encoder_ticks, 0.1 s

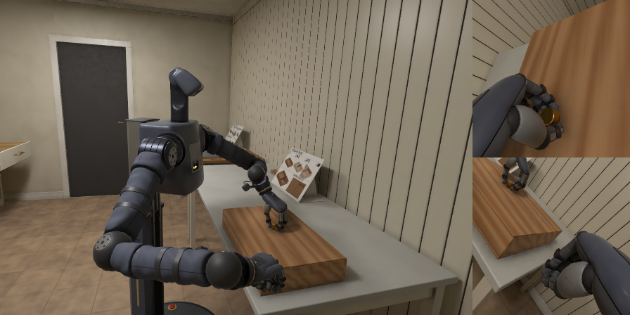R joints -1 54 16 89 110 -79 -71, 457 -406 133, 20 35 -91, 45 80 41, 0, tips 15 42 124, 21 51 126, 4 49 125, -12 51 121, -28 53 109. L joints 58 28 -79 120 31 -83 61, 451 8 106, 0 3 -100, -91 42 1, 19, tips 15 -30 124, 21 -64 125, 4 -64 126, -12 -58 122, -27 -60 109. Torso joints 714. Base. Camera 500 -1053 605, -19 96 -21, 98 21 4
2037,2659,2226,3057,3298,1147,1239,0,15,42,124,21,51,126,4,49,125,-12,51,121,-28,53,109,2710,2372,1154,3416,2399,1101,2739,19,15,-30,124,21,-64,125,4,-64,126,-12,-58,122,-27,-60,109,714,0,0,2048

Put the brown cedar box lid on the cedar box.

2037,2658,2226,3057,3298,1147,1239,0,15,43,123,22,49,125,4,49,125,-12,52,121,-28,53,109,2710,2371,1154,3416,2401,1100,2739,24,15,-27,124,21,-67,125,4,-68,125,-12,-62,122,-27,-65,109,714,0,0,2048
